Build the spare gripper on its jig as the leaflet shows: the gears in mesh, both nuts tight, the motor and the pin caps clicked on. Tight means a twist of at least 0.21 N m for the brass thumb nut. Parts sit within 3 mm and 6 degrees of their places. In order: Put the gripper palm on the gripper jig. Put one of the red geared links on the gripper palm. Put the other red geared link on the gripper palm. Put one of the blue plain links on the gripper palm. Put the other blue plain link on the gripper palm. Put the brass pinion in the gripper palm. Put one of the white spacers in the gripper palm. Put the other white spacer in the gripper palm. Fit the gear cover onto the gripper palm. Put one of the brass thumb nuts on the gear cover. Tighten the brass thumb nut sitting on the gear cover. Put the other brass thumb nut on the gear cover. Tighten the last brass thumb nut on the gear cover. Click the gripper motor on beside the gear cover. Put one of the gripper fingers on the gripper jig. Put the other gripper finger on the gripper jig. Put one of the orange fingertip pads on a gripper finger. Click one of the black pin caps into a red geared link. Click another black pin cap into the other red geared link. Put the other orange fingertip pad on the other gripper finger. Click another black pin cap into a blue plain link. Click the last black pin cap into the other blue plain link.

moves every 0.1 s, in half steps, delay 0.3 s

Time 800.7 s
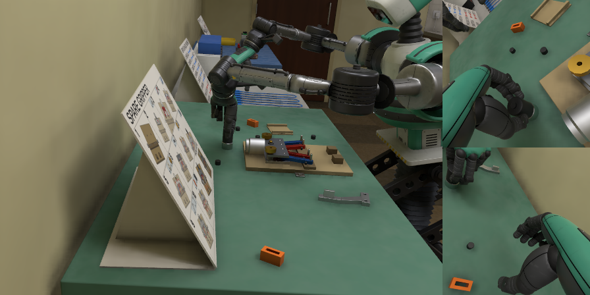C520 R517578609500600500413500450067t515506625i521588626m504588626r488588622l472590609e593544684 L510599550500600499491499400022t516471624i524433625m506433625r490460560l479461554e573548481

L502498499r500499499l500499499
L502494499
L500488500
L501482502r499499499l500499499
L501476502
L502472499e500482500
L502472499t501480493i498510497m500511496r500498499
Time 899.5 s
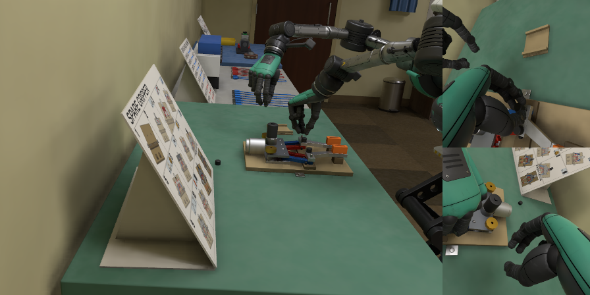C520 R538578572500600500449500414020t515529624i523564625m506565625r490540566l478539560e618534638 L565594553500600500564500423005t514464623i524444625m506443625r490457556l478458551e606520458

L501504502
L503508503501500497500
L503508503t502490497i499507498m500506497
L503506501
L501506502
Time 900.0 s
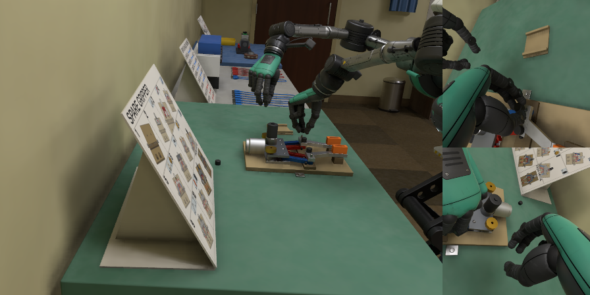C520 R538578572500600500449500414020t515529624i523564625m506565625r490540566l478539560e618534638 L565594554500600500564500423005t514464623i524444625m506443625r490457556l478458551e606520458

hold
L498502501
L497500499
L498500496e502494504
L500500496
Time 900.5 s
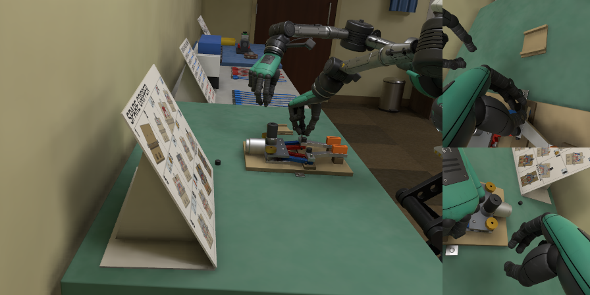C520 R538578572500600500449500414020t515529624i523564625m506565625r490540566l478539560e618534638 L565596554501600500564499423005t515464624i524444625m506444624r490457556l478458551e605521458

L503500497
L504500498
L503500501
L503500503
L502500504
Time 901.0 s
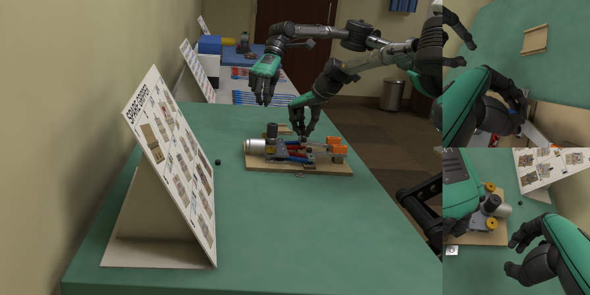C520 R538578572500600500449500414020t515529624i523564625m506565625r490540566l478539560e618534638 L565596553501600500564499423005t515464624i524444625m506444624r490457556l478458551e605521458

L500500504
L499504503
L500508500
L499510498
L500512496m500504499
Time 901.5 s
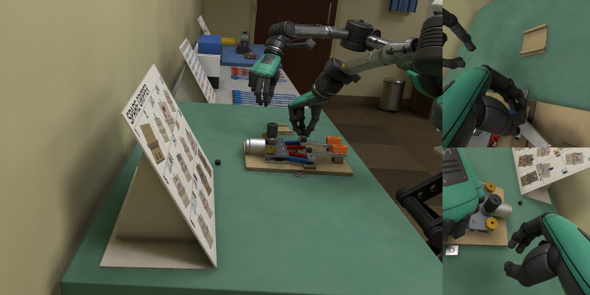C520 R538578572500600500449500414020t515529624i523564625m506565625r490540566l478539560e618534638 L565596554501600500564499423005t515464624i524444625m506444624r490457556l478458551e605521459

hold
hold
hold
L498504496
L499500498
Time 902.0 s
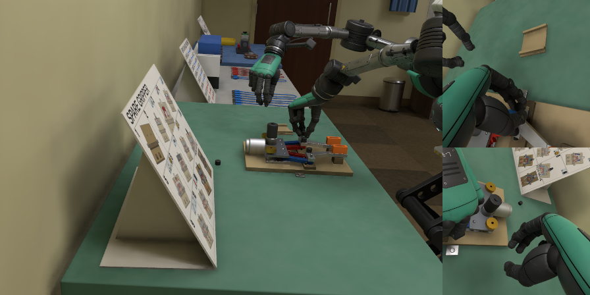C520 R538578572499600500449500414020t515529624i523564625m506565625r490540566l478539560e618534638 L565597554501600501564500423005t516465624i524445625m506444624r490457556l478458551e605521459

L499496498
L499492498
hold
hold
L502498499
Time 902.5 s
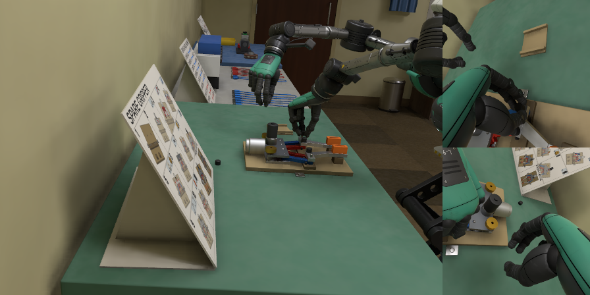C520 R538578572500600500449500414020t515529624i523564625m506565625r490540566l478539560e618534638 L565596554501600500564499423005t516464624i524444625m506444625r490457556l478458551e605521458

hold
L500500500
L500504500
L500508500
hold
hold
